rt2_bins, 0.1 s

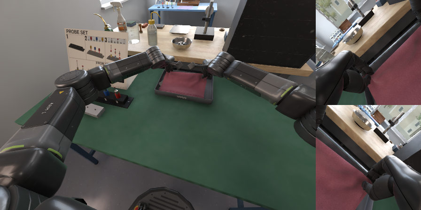R 735 -40 898, 29 0 -96, 94 16 29, 0, tips 19 42 121, 19 55 125, 6 46 125, -13 47 122, -28 49 110. L 735 152 895, 29 0 -96, -94 16 -29, 0, tips 11 -50 119, 23 -53 125, 4 -62 124, -13 -54 122, -28 -87 110. Base. Camera 134 25 1297, 62 22 -75, 29 -96 -4

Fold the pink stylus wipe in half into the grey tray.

0 132 128 121 128 128 128 255 128 128 128 128 128 128 128 128 128 128 128 128 128 128 128 132 128 121 128 128 128 255 128 128 128 128 128 128 128 128 128 128 128 128 128 128 128 128 128 128
